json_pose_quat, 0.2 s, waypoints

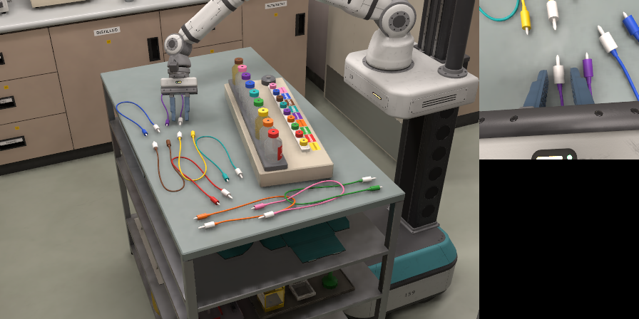R 748 -96 17, 21 53 -82, 94 -35 1, 30. Base. Camera 1173 1487 924, -30 -78 -55, -92 38 -3
{"arm": {"position": [0.748, -0.096, 0.017], "rotation": [0.167, -0.784, -0.544, -0.248], "gripper": 0.030}, "base": [0.000, 0.000, 0.000]}

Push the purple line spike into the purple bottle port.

{"arm": {"position": [0.749, -0.096, 0.017], "rotation": [0.166, -0.785, -0.543, -0.249], "gripper": 0.000}, "base": [0.000, 0.000, 0.001]}
